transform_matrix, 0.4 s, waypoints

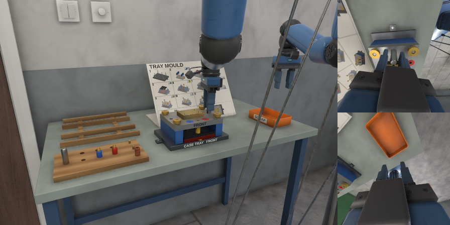R 355 -362 184, 0 0 -100, -46 -89 0, 37. L 447 -47 117, 0 0 -100, -94 35 0, 32. Base. Camera -254 520 384, 83 -46 -31, -48 -88 -1
right matrix: 0.886 -0.465 0.000 0.355 -0.465 -0.886 0.001 -0.362 0.000 -0.001 -1.000 0.184; gripper: 0.037
left matrix: -0.352 -0.936 0.000 0.447 -0.936 0.352 0.002 -0.047 -0.002 0.000 -1.000 0.117; gripper: 0.032
base: 0.000 0.000 0.000

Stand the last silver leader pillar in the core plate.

left matrix: -0.353 -0.936 0.001 0.447 -0.936 0.353 0.002 -0.042 -0.002 0.000 -1.000 0.153
